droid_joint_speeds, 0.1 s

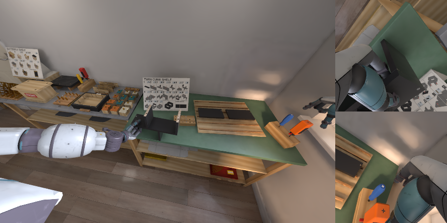R joints 56 71 -37 68 82 -56 -13, 709 -751 279, 2 0 -100, 100 1 2, 85, tips 22 -14 152, 22 129 153, 8 55 93. L joints 70 71 -105 121 -13 -38 -86, 599 302 124, 96 -27 0, 0 0 100, 10, tips 21 -40 154, 30 -70 155, 5 -70 155. Torso joints 552. Base. Camera 131 13 754, 70 12 -71, 17 -99 0

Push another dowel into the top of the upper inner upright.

[0.00, 0.00, 0.00, -0.01, 0.00, 0.00, -0.01, 0.28, 0.000, 0.000, 0.000, 0.000, 0.000, 0.000, 0.000, 0.000, 0.000, 0.00, -0.03, 0.00, 0.01, 0.02, -0.04, -0.02, 1.00, 0.000, 0.000, 0.000, 0.000, 0.000, 0.000, 0.000, 0.000, 0.000, 0.000, 0.000, 0.015, 0.00]
